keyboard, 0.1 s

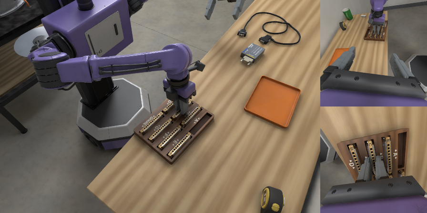R 56 600 442, 12 99 -8, 73 -14 -67, 16. L 203 419 715, -35 51 -79, -77 32 55, 94. Camera 638, -2 80 60, 100 3 0

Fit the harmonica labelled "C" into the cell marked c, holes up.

R> a1 w1 z12
